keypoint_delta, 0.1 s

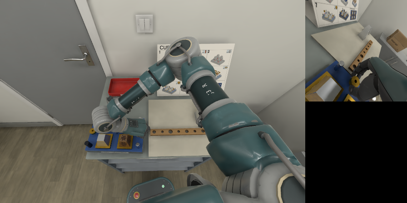R -65 580 231, 0 100 -1, 98 1 20, 21, tips 16 28 124, 24 63 125, 6 66 125, -10 41 61, -21 40 55. Base. Head -16 55. Camera 650, 0 82 57, 100 0 0

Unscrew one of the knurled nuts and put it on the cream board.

R501493500514499502485499499t500513496i499493498m500493497r500500498l500500499 B500500500
